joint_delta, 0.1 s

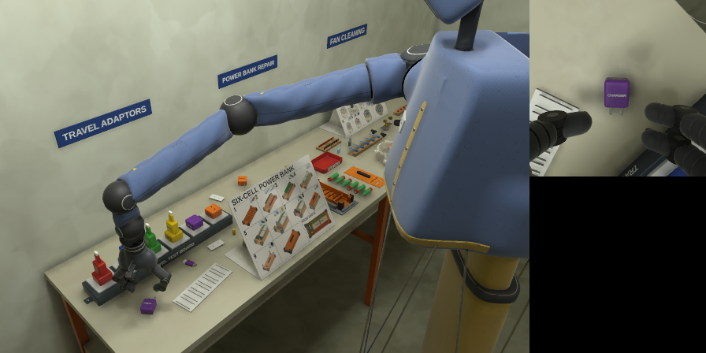R joints 78 -3 -98 48 -80 -8 146, 900 113 93, 2 -8 -100, 100 -7 3, 53, tips 0 -39 162, 15 37 164, -15 37 164. Torso joints 920. Base. Camera 441 1088 1134, 7 -84 -54, -100 -7 -1

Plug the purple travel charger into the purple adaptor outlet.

R486450476405494516452501t500500500i500500500m500500500 B500500500
